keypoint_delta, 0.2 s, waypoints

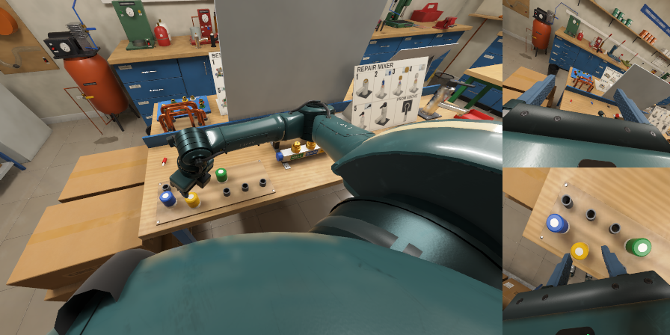R -178 426 289, -29 94 18, 51 0 86, 56. L -375 10 119, -16 23 96, 94 -25 22, 110. Base. Head -35 50. Camera 520, 0 76 65, 100 0 0

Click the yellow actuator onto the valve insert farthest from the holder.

R484523491498500497496500499 L500500500501501499501500499 B499500500 E501500
